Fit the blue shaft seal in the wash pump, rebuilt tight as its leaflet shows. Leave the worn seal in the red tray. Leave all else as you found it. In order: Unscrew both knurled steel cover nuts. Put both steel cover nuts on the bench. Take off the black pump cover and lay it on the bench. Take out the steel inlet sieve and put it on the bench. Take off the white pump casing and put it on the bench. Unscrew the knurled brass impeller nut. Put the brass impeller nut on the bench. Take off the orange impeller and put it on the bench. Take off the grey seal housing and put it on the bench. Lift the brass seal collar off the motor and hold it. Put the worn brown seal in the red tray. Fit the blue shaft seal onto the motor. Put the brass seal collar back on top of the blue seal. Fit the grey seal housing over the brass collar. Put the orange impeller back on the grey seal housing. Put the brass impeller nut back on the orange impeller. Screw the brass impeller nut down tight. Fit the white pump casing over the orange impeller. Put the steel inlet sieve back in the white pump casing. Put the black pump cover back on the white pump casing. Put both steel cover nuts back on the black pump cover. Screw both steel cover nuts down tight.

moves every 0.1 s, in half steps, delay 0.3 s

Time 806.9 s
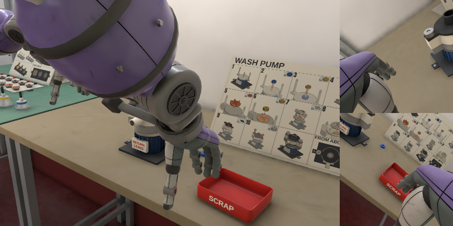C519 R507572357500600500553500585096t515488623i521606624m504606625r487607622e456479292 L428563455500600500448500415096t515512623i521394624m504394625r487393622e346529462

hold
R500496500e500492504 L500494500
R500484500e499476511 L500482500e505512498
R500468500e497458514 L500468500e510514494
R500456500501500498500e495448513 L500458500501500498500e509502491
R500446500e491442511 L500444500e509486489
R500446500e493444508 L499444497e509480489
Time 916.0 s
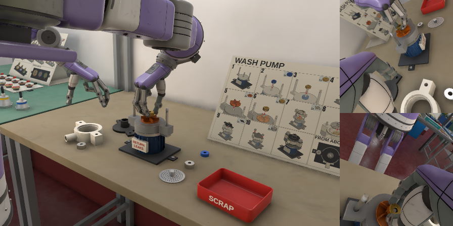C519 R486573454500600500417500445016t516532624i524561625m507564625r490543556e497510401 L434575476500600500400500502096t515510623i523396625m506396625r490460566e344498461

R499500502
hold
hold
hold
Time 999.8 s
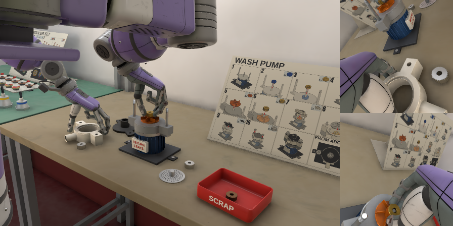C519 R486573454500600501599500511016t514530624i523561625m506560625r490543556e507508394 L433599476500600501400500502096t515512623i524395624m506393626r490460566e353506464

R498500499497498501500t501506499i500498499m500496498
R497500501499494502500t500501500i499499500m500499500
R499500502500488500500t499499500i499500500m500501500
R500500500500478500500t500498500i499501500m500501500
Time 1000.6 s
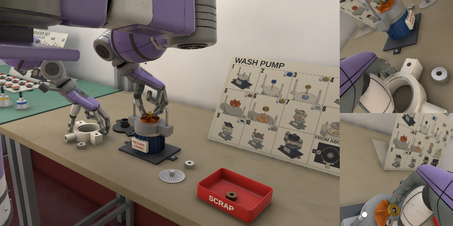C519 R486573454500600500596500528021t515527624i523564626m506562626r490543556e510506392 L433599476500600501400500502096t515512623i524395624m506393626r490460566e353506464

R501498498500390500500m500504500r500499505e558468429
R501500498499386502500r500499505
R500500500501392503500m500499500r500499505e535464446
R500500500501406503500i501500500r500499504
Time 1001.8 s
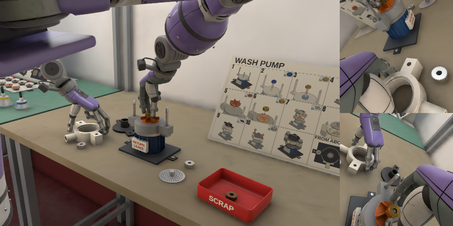C519 R486573454500600501448500585029t514525624i524569626m506569625r490540566e526489374 L433599476500600501400500502096t515512623i524395624m506393626r490460566e353506464

R501502498500418500500
R501504498500402500500
R499498502501396498500
R497500501500388500500
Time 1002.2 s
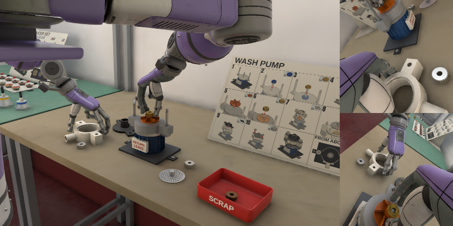C519 R486574453500600500415500553029t514524624i524569626m506569625r490540566e525507374 L433599476499600501400499502096t515512623i524395624m506393626r490460566e353506464

R499500502498390499500
R497500501499402497500
R499500502499426497500e416484568
R502500501500454496500
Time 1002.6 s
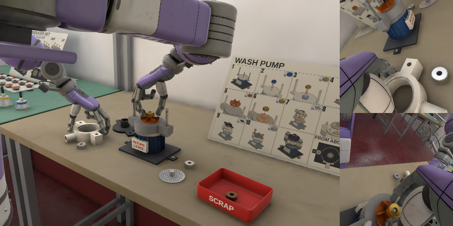C519 R486573453498600500402498478029t514525624i524569626m506569625r490540566e510511391 L433599476500600501400500502096t515512623i524395624m506393626r490460566e353506464

R503498502500482496500
hold
hold
hold
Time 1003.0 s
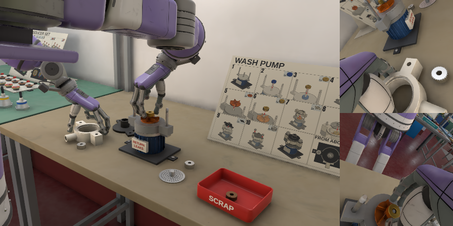C519 R486573453499600500417499445029t514525624i524569626m506569625r490540566e499509401 L433599476500600501400500502096t515512623i524395624m506393626r490460566e353506464

Rt501505500i500494500m500495500
hold
Rt500505500i500493500m500495500
R500500500500502500500t500504500i500494500m500495500
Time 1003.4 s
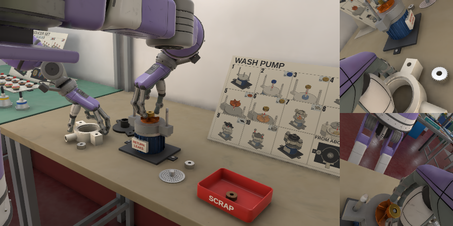C519 R486573454499600500417499445027t515526624i524567626m506568625r490540566e498509401 L433599476500600501400500502096t515512623i524395624m506393626r490460566e352506464

R500500500500506500500t500499500i500494500m500495500
R500500500500512500500t500502499i499497499m500499499
R500500500500522500500t501508498i499496498m500497498r500500499
R502500501500536500500t501515496i498495497m500495497r500500497
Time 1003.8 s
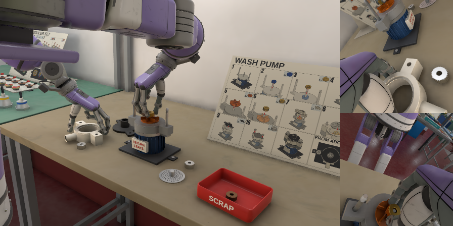C519 R486573454500600500415500447018t515529625i525560626m506562626r490540566e499509400 L433599476500600501400500502096t515512623i524395624m506393626r490460566e352506464

R502500501500566500500t502515496i499493498m500494498
R500500500500594500500r500500497e589498419
R500500500502610501500r500500497
R502500501502610501500m499493497
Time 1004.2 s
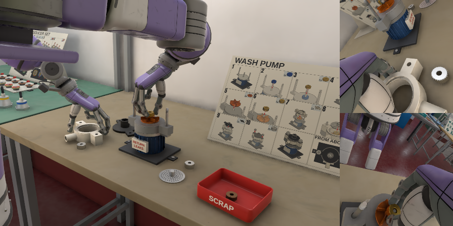C519 R486573454500600500404500472016t515531624i524560625m506563625r490540563e508510394 L433599476500600501400500502096t515512623i524395624m506393626r490460566e352506464

R502500501502602501500r500500497e558474425
R502500501502596501500e541448447
R502500501502582501500i498493497r500501497
R502500501502564501500
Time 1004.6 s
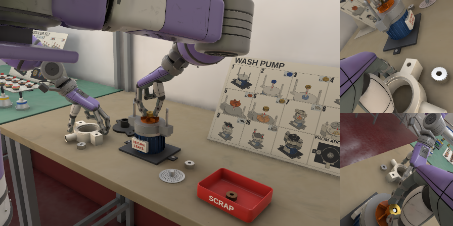C519 R486573454501600500412501547015t515531624i525560626m506562625r490540560e524507376 L433599476500600501400500502096t515512623i524395624m506393626r490460566e353506464

R502500501502552501500
R502498501500548500500r500501499e493438512
R500500500499550502500
R500500500499554502500
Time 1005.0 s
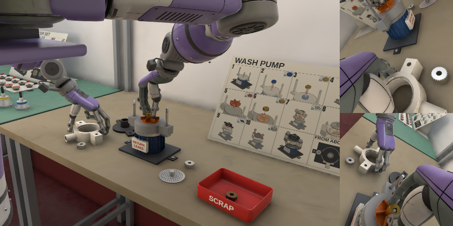C519 R486574454500600500446500584015t515531624i525560625m506562625r490541557e527495372 L433599476500600501400500502096t515512623i524395624m506393626r490460566e353506464

R500500500500560500500
R500500500500564500500e503534499
R500500500500574500500
R500500500500594500500
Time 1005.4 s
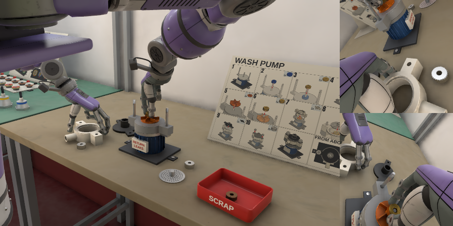C519 R486574453500600500482500598015t514531624i524560625m506562625r490542556e527492373 L433599476500600501400500502096t515512623i524395624m506393626r490460566e353506464

R502500501500606500500e466534549
R502500501500610500500
R500500500499610497500e442526571
R500500500498612499500
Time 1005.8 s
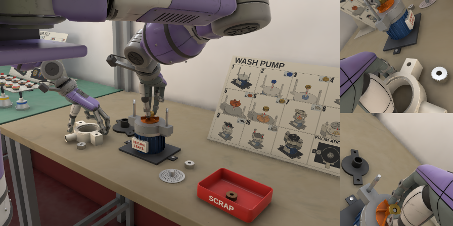C519 R486574454499600500545500589015t515531624i524560625m506562625r490542556e523500378 L433599476500600501400500502096t515512623i524395624m506393626r490460566e353506464

R501500498498598499500
R501500498498578499500e451522543
R499500497498552499500
R499500497498524499500
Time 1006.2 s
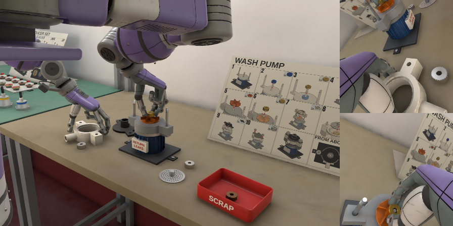C519 R486573454500600501595500532015t515531624i524560625m506562625r490542556e512507391 L433599476500600501400500502096t515512623i524395624m506393626r490460566e353506464

hold
hold
R501500498500494500500t501510497i498494498m500495498r500501500
R501500498500490500500t500504499i499498499m500498499
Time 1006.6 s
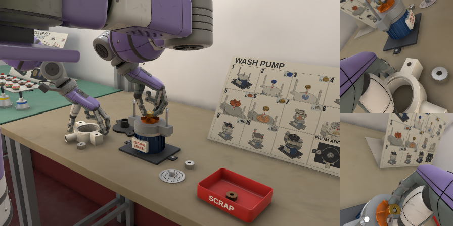C519 R486574454500600500600500509015t515531624i524560625m506562625r490542556e507509395 L433599476500600501400500502096t515512623i524395624m506393626r490460566e353506464

R501500498500480500500t500499500i500501500m500501500r500499500
R501500498498466499500t500499500r500499500
R500500500498434499500t500499500i500502500m500502500e539476467
R500500500499404502500t499498500i500502500m500503500
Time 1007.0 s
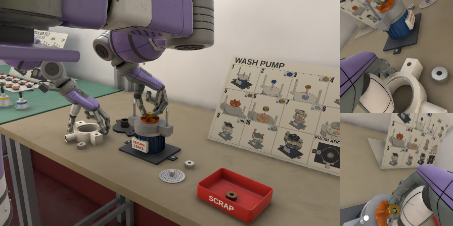C519 R486574454500600500599499516017t515529624i524561625m506563625r490543556e508508394 L433599476500600501400500502096t515512623i524395624m506393626r490460566e353506464

R501500498499390502500t499496500i500505500m500505500r500500501e565466433
R500500496499386502500t499496500i500506500r500499505
R498498499502388501500t500498500r500499505e551468433
R498500499502388501500m501501500r500499506
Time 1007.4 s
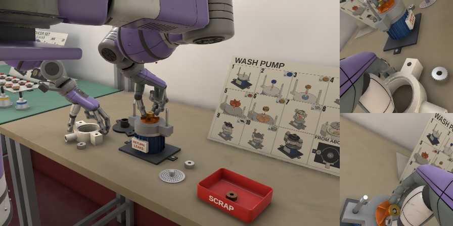C519 R486574454501600499572500570024t515526624i524564625m506566625r490542556e518503384 L433599476500600501400500502096t515512623i524395624m506393626r490460566e353506464

R498500499499398502500r500499505
R499500497499412502500e508448486
R498498499501424503500r500500502e491430511
R499496502503436504500
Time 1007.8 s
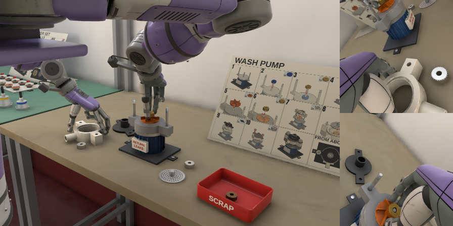C519 R486574453501600499502501600029t515524624i524569625m506569625r490540564e527496373 L433599476500600501400500502096t515512623i524395624m506393626r490460566e353506464

R503496504503450502500e494486506
R503496504503456499500e509534489
R502500501500456500500
R500502500500454500500i499500500e511580485
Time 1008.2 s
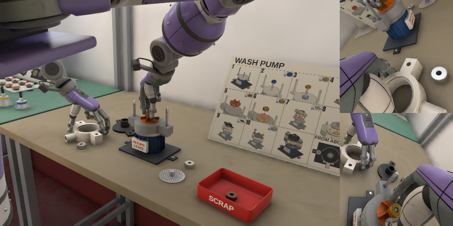C519 R486573453500600500457500590029t515524624i524569625m507569625r490540566e525486375 L433599476500600501400500502096t515512623i524395624m506393626r490460566e353506464

R501500503500438500500e499594493
R501502498500422500500e481590514
R501500498500408500500
R500500500500396500500
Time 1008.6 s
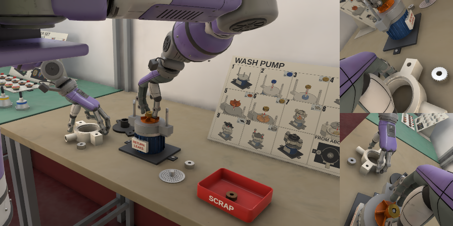C519 R486573454501600500427501568029t515524624i524569625m507569625r490540566e527502373 L433599476500600501400500502096t515512623i524395624m506393626r490460566e353506464

R499502502500388500500
R496500503500388500500
R497498501499400497500e405488591
R500500500499422497500
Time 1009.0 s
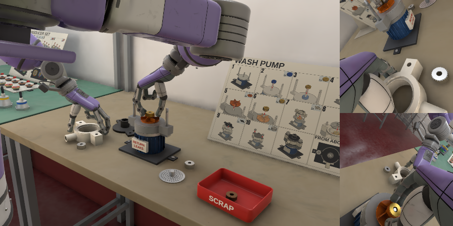C519 R486574453499600500400499502029t515524624i523569625m507569625r490540566e516512385 L433599476500600501400500502096t515512623i524395624m506393626r490460566e353506464

R502498501500448496500
R502500501500476496500
hold
hold
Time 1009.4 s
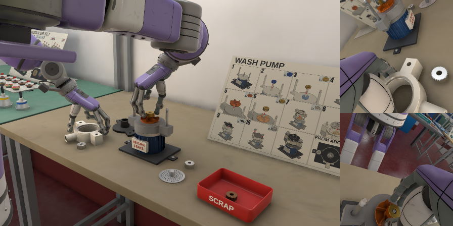C519 R485573453498600500415498447029t515524624i523569625m507569625r490540566e499510400 L433599476500600501400500502096t515512623i524395624m506393626r490460566e353506464

hold
Rt500504500i500496500m500496500
Rt500505500i500495500
R500500500500502500500t500505500i500495500m500496500
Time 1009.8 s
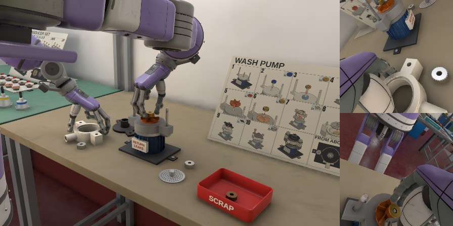C519 R486573453499600500417500445029t515524624i523569625m507569625r490540566e498510401 L433599476500600501400500502096t515512623i524395624m506393626r490460566e353506464

R500500500500504500500t500504500i500495500m500496500
R500500500500506500500t500499500i500495500m500496500
R500500500500510500500i501500500m500496500
R500500500500522500500t500502499i500499499m499500500e527494485
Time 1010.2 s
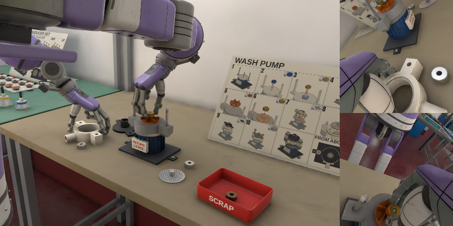C519 R486573454500600500416500446020t515529625i523563626m507564625r490540566e498510400 L433599476500600501400500502096t515512623i524395624m506393626r490460566e353506464

R502500501500536500500t500508498i499496499m500498499r500500499
R503500499500566500500t501513497i499494498m500496498r500500497
R503500499500594500500t502515496i499492498m500494497e592502416
R501500498502608501500t502513497i499493498r500500497
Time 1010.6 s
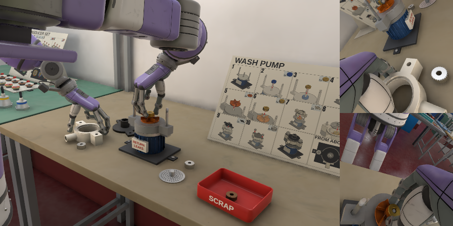C519 R486574454500600500406500465018t514529624i524562625m506562625r490540565e503509397 L433599476500600501400500502096t515512623i524395624m506393626r490460566e353506464

R501500498502610501500t503513497i498492498r500500497e578486409
R501498498501604503500
R500500500502596501500r500500497e542452446
R500500500502582501500t504513496
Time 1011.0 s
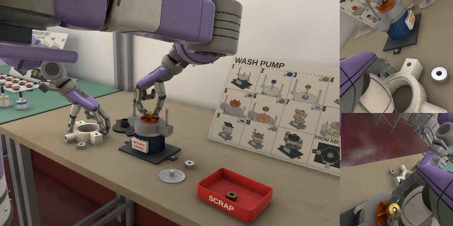C519 R486574454501600500405501530016t514530624i524561625m506562625r490540561e521509380 L433599476500600501400500502096t515512623i524395624m506393626r490460566e353506464

R500500500502564501500r500501497e512442486
R500500500502554501500e501438503
R500500500500548500500
R499500497499548502500i499491497r500501499e494458510
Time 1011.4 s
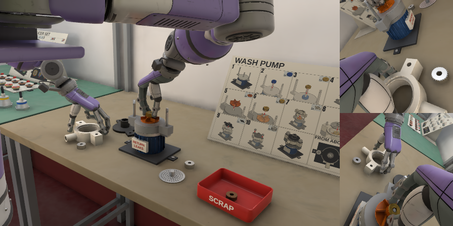C519 R486574454501600500439500579016t514531624i523562626m506561624r490541558e527498372 L433599476500600501400500502096t515512623i524395624m506393626r490460566e353506464

R499500497499554502500
R498500499500562500500t503511497i499492497m499495498r499501499
R498500499500568500500t504513497i499491497m499494498
R500500500500580500500
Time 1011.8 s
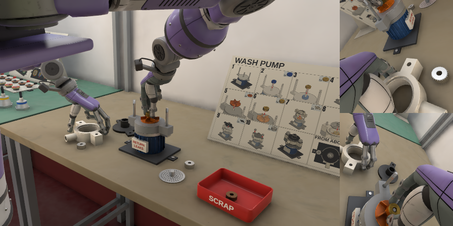C519 R486574453500600500471500596016t514531624i524562626m506562625r490542556e527490373 L433599476500600501400500502096t515512623i524395624m506393626r490460566e353506464

R500500500500596500500i498491497m500494498e480536532
R499500502501606498500
R499500502501610498500e450530566
R500500500498610499500
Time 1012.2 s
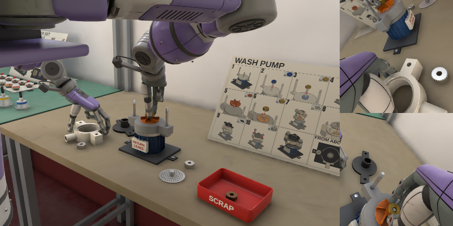C519 R486574453499600500528500596016t515531624i524562625m506561625r489543556e525499375 L433599476500600501400500502096t515512623i524395624m506393626r490460566e353506464

R500500500498614499500
R498500499498600499500e437530559
R498500499498580499500
R498500499498550499500
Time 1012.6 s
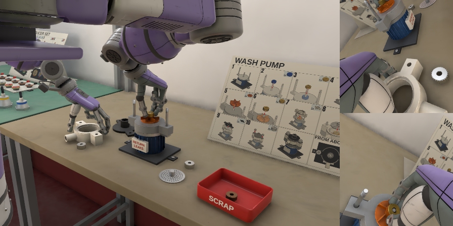C519 R486574454500600501588500548016t515530625i524561625m506560625r489543556e514506388 L433599476500600501400500502096t515512623i524395624m506393626r490460566e353506464

hold
hold
Rt503513496i499492498m500496499
Rt502507498i499496499m500498499
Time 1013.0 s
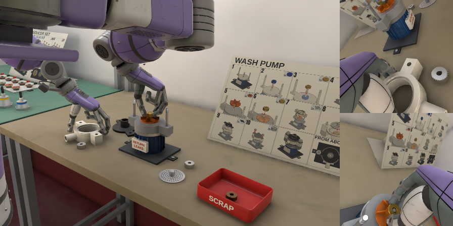C519 R486574454500600501599500510016t515530625i524561625m506561625r489543556e507509394 L433599476500600501400500502096t515512623i524395624m506393626r490460566e353506464

R500500500498496499500t500499500i500499500m500499500
R500500500500486500500i500501499m500501499
R500500500500476500500t500498500i500501500m500502500
R500500500500452500500t500498500i500502500m500502500
R500500500500420500500t500497500i500502500m500503500e550470459
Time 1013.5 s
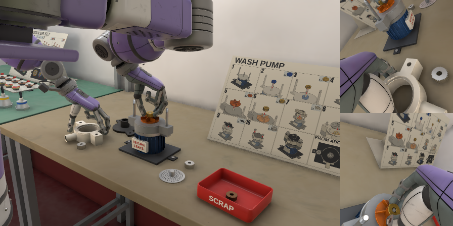C519 R486574454501600500599499515018t515529625i524563626m506561625r489543556e508509394 L433599476500600501400500502096t515512623i524395624m506393626r490460566e353506464

R500500500500398500500t500496500i500505500m500505500r500499504
R501500498499390502500t500497500m500505500r501498506e562466434
R501498498499386502500t500499500r501498507
R500498500500388500500r500499505e545468436
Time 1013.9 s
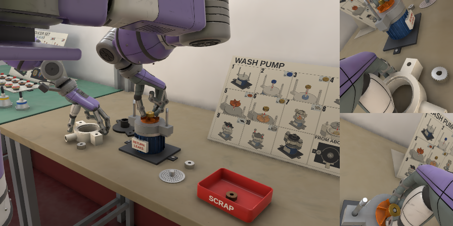C519 R486574454501600500579499562025t515525625i524566626m506565625r489542557e517504386 L433599476500600501400500502096t515512623i524395624m506393626r490460566e353506464

R500498500502396501500r500500504
R502498501501410503500e517458473
R501502498499420502500e499440502
R502498501501432503500
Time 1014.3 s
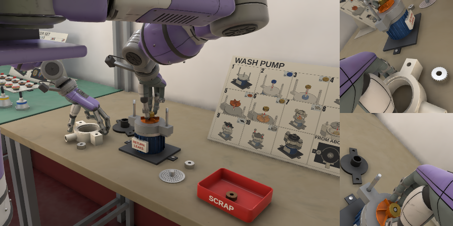C519 R486574453501600500509500600030t515524625i524569626m506569625r490540565e526497374 L433599476500600501400500502096t515512623i524395624m506393626r490460566e353506464

R504496505502446501500e488460514
R504498505500456500500e500512500
R501500503500456500500
R500500500499454502500e512572482
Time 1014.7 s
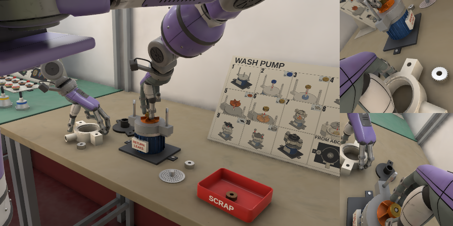C519 R486574453501600500460500592029t515524625i524569626m506569625r490541566e525487375 L433599476500600501400500502096t515512623i524395624m506393626r490460566e353506464

R502500501500442500500e505590487
R503500499500426500500e488596505
R501500498500412500500
R500502500500402500500
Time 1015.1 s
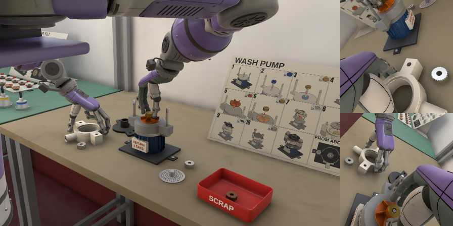C519 R486573454500600500431500572029t515524625i524569626m506569625r490541566e527500373 L433599476500600501400500502096t515512623i524395624m506393626r490460566e353506464

R499502502500392500500
R497502501500388500500
R497498501501394498500
R499498502499412497500e410484578
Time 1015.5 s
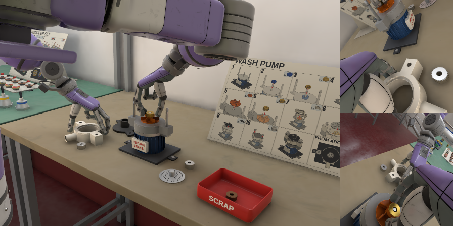C519 R486574453499600500401499510029t515524625i524569626m506569625r490541566e517511384 L433599476500600501400500502096t515512623i524395624m506393626r490460566e353506464

R499498502499436497500
R502500501500466496500
hold
R503500502
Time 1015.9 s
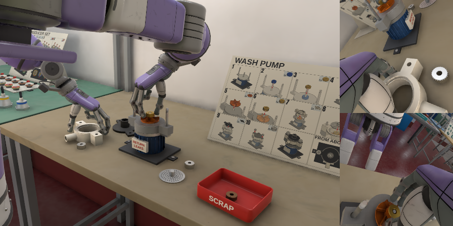C519 R485573453498600500416498447029t515524625i524569626m506569625r490541566e500510399 L433599476500600501400500502096t515512623i524395624m506393626r490460566e353506464

hold
hold
R500500500t500503500i500497500m501499501
R500500500500502500500t500506500i500494500m501496501
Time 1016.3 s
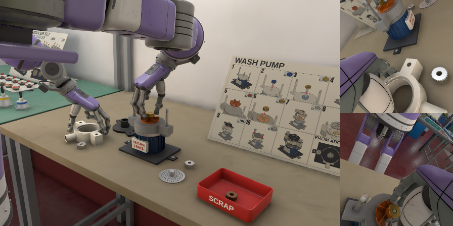C519 R486573454499600500417499444029t515524625i524569626m506569625r490541566e498510401 L433599476500600501400500502096t515512623i524395624m506393626r490460566e353506464

Ri500494500m500495500
R500500500500504500500t500505500i500494500m500494500
R500500500500506500500t501500500i500494500m500494500
R500500500500510500500i500493500m500494500
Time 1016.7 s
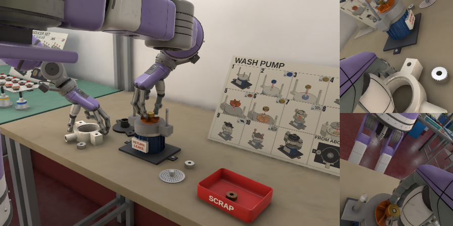C519 R486573454499600500416500445021t515529625i524564626m506565626r490541566e498510401 L433599476500600501400500502096t515512623i524395624m506393626r490460566e353506464

R501500498500520500500t501506499i499497499m500498499
R503500499500536500500t501513497i498496498m500497498r500500498e542496471
R503502502500566500500t502518495i498495497m499495496r500500497
R502500501500594500500i499493497m499493496r500500497
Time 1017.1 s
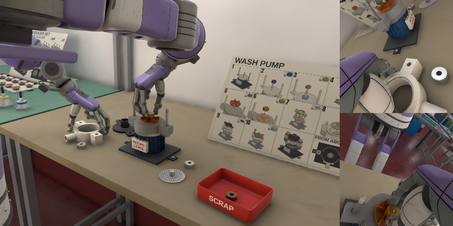C519 R486573453500600500412500453018t515528625i524559626m507562626r490541566e501510398 L433599476500600501400500502096t515512623i524395624m506393626r490460566e353506464

R500500500502608501500t502514496r500500497e592496405
R500500500502610501500r500500497
R500498500501602503500r500500497e559474423
R500498500502596501500e543452444
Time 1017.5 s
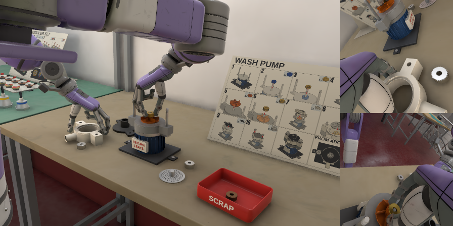C519 R486574454501600500401501512015t514531624i525561626m506562625r490541562e518510384 L433599476500600501400500502096t515512623i524395624m506393626r490460566e353506464

R500500500502582501500m500494498r500501497
R500498500502564501500e512444486
R500498500502554501500e501438503
R500500500502550501500r500501498
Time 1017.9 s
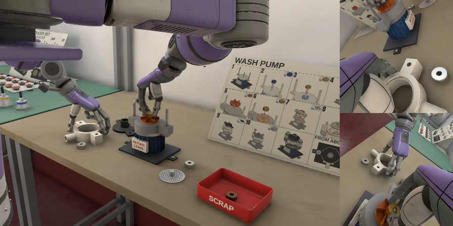C519 R486574454501600500430501572015t514531624i525561625m506562625r490541559e527501372 L433599476500600501400500502096t515512623i524395624m506393626r490460566e353506464

R500500500499552502500
R498500499499558502500
R500500500500562500500
R500500500500566500500e502534501
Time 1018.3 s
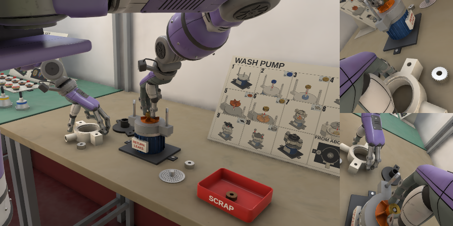C519 R486574453500600500463500593015t514531624i525561625m506562625r490542556e527491373 L433599476500600501400500502096t515512623i524395624m506393626r490460566e353506464

R500500500500578500500
R500500500500596500500e479536534
R502500501500610500500
R502500501501614498500t503514496i497491497r500501500e449530567
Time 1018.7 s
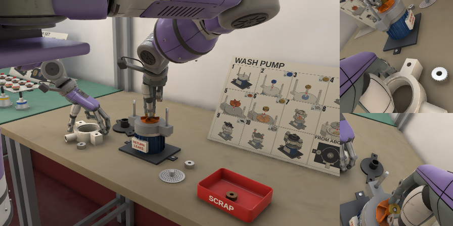C519 R486574453500600499511501599015t514532624i525561625m506562625r490542556e527497374 L433599476500600501400500502096t515512623i524395624m506393626r490460566e353506464

R500500500501612498500
R500500500498612499500e434532569
R500500500498596499500
R501500498498576499500
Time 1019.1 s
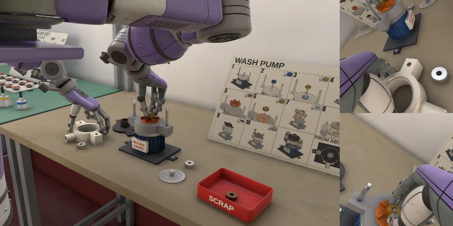C519 R486574454500600501579500562015t514531624i524561625m506562625r490543555e517504386 L433599476500600501400500502096t515512623i524395624m506393626r490460566e353506464

R501500498498546499500
R501500498498518499500
hold
hold
